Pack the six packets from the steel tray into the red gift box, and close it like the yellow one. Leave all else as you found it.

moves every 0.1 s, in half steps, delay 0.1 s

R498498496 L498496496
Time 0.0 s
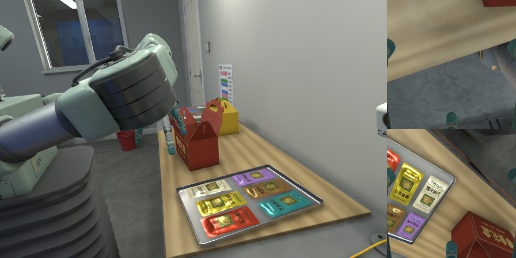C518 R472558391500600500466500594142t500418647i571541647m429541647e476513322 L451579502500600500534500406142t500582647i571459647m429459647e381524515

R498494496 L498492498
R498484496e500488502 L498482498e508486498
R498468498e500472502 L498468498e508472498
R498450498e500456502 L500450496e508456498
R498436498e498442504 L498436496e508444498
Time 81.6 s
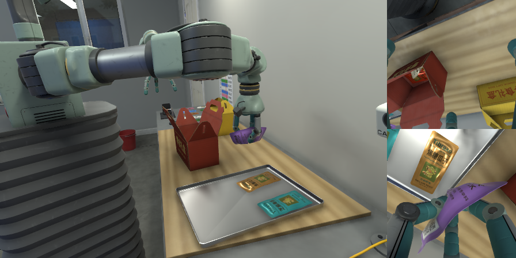C518 R538570411499600504457495590004t500491646i508506646m490506647e502502348 L452536513502600492468508594142t500582647i571459647m429459647e390502545

hold
R494490500500496500500
R490478503500490500500
R484458507500480500500
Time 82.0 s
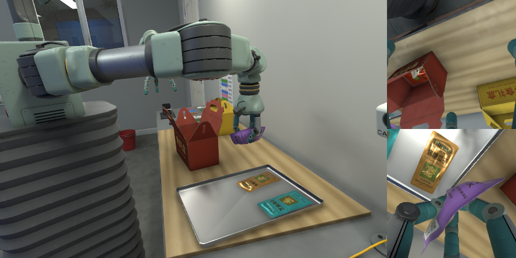C518 R538569411499600504456495590004t500491646i508506646m491506646e502502348 L452536513502600492468508594142t500582647i571459647m429459647e390502545

R477438511500470500500
R469420514500462498500
R463410518500456498500
R459410522498452498500e497444518
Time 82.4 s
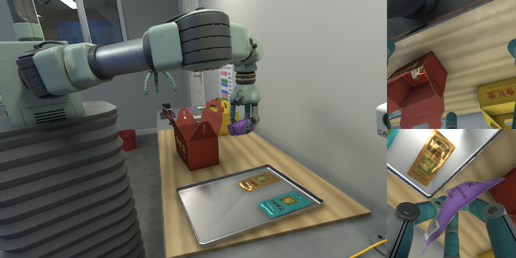C518 R535560413498600504442495582004t500491646i508505646m491506646e502498348 L452536513502600492468508594142t500582647i571459647m429459647e390502545

R456416528498450498500e497444524
R450426535498450498500
R446436541498452500500
R439448549500452500500
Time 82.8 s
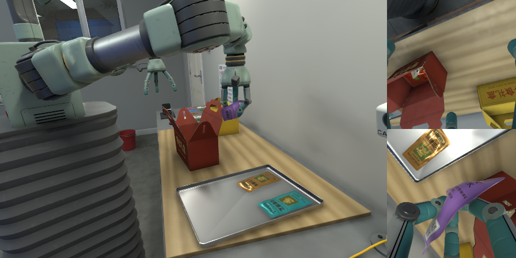C518 R528547417499600503422497563004t500491646i508505646m491506646e501489350 L452536513502600492468508594142t500582647i571459647m429459647e390502545

R435462556500450500500
R429474562500450498500
R426484566500450498500
R424490572500450498500
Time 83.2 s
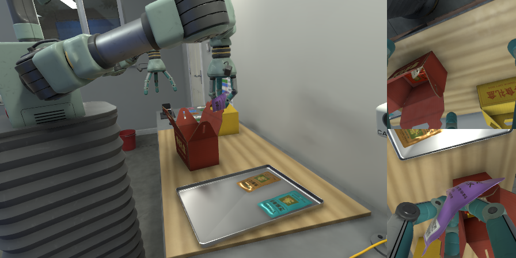C518 R518542426498600502408498539004t500491646i508505646m491506646e501484355 L452536513502600492468508594142t500582647i571459647m429459647e390502545

R422494572500450500500
R422498574498450500500
R422500574500450498500
R422506574500450498500
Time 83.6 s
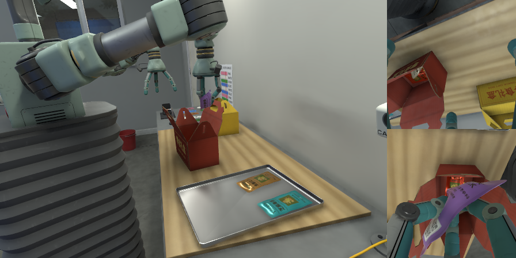C518 R506541438498600501401498513004t500491646i508506646m491506646e502482365 L452536513502600492468508594142t500582647i571459647m429459647e390502545

R424516572500452498500
R430542570500454500500
R438570566500456500500
R453600555500462500500
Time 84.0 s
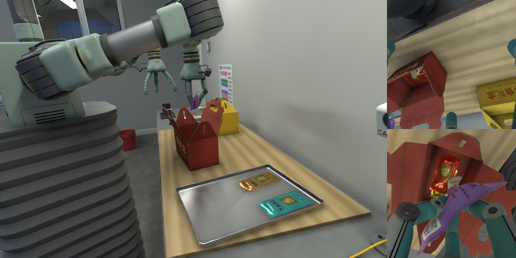C518 R495545450499600500401499486005t500490647i508506646m491507646e502482378 L452536513503600492468509594142t500582647i571459647m429459647e390502545

R468620542500470498500
R481632527502480500500
R489638515502488500500
R492638506502492500500
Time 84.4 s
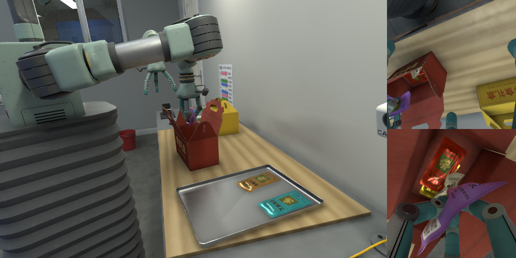C518 R490564457499600500405499470005t500490647i508506646m491507647e503492388 L452536514503600492468509594142t500582647i571459647m429459647e390502545

R496636500
R496620498
R498598498
R498572498
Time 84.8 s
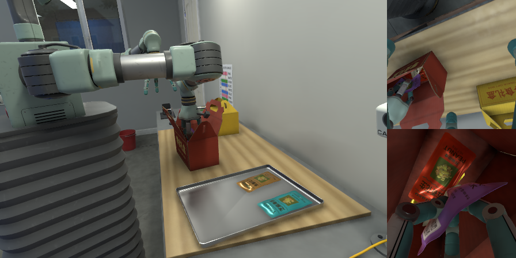C518 R490586458499600500405499467005t500490647i508506646m491507646e503506391 L452536513503600492468509594142t500582647i571459647m429459647e390502545

R498550498
R498530498
hold
hold
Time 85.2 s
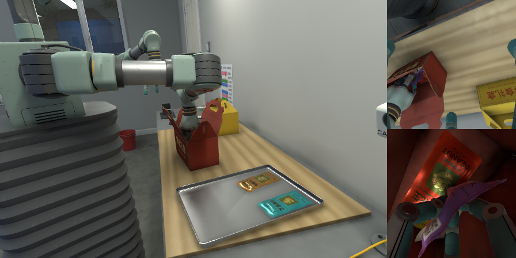C518 R489594458499600500405499467004t500490647i508506646m491506646e503513392 L452536513503600492468509594142t500582647i571459647m429459647e390502545

hold
hold
hold
hold
